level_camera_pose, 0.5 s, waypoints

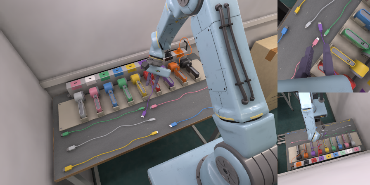R 8 500 512, -32 81 -49, -92 -14 37, 24. Base. Camera 640, -6 73 68, 100 8 0
R502625378468581451408486537024 B500500500

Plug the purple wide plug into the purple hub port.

R496637370445561443427498568024
